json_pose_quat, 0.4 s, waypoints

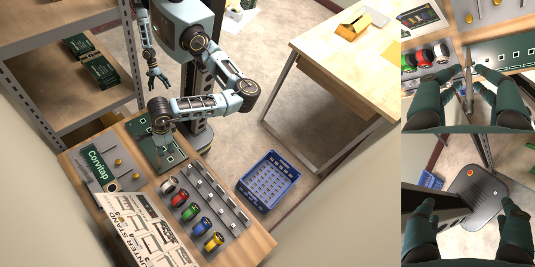R 63 -168 591, 6 61 -79, 63 -64 -45, 112, tips 19 -66 131, 19 66 131, -19 66 131, -19 -66 131. L 386 452 1048, 0 0 -100, -20 -98 0, 21, tips 19 19 131, 19 -18 131, -19 -18 131, -19 18 131. Base. Camera 589 856 1880, -36 -39 -85, -82 57 9
{"right": {"position": [0.063, -0.168, 0.591], "rotation": [0.295, -0.896, -0.306, -0.132], "gripper": 0.112, "thumb": [0.019, -0.066, 0.131], "index": [0.019, 0.066, 0.131], "middle": [-0.019, 0.066, 0.131], "ring": [-0.019, -0.066, 0.131]}, "left": {"position": [0.386, 0.452, 1.048], "rotation": [0.000, -0.995, 0.101, 0.001], "gripper": 0.021, "thumb": [0.019, 0.019, 0.131], "index": [0.019, -0.018, 0.131], "middle": [-0.019, -0.018, 0.131], "ring": [-0.019, 0.018, 0.131]}, "base": [0.000, 0.000, 0.000]}

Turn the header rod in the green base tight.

{"left": {"position": [0.390, 0.436, 1.048], "rotation": [0.000, -0.931, -0.365, 0.002], "gripper": 0.010, "thumb": [0.019, 0.014, 0.131], "index": [0.019, -0.012, 0.131], "middle": [-0.019, -0.013, 0.131], "ring": [-0.019, 0.014, 0.132]}}
